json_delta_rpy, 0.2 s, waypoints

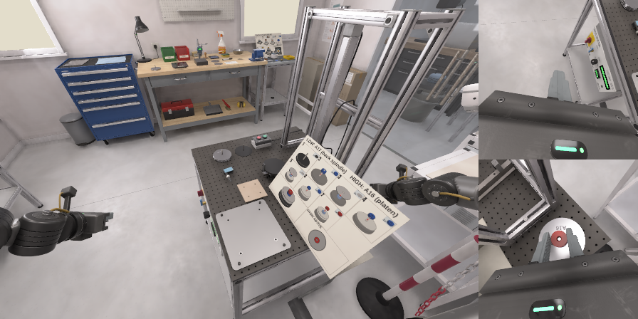R 514 -666 873, 61 -21 -76, -32 -95 0, 30. L 557 329 942, 65 -16 -74, -24 -97 0, 0. Base. Camera 133 -17 1478, 74 -16 -65, -21 -98 0

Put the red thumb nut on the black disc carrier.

{"right": {"position": {"x": 0.0, "y": -1.0, "z": -0.2}, "rotation": {"roll": 0.0, "pitch": 0.0, "yaw": -0.2}, "grip": 0.48}, "left": {"position": {"x": -0.1, "y": 0.0, "z": 0.1}}}
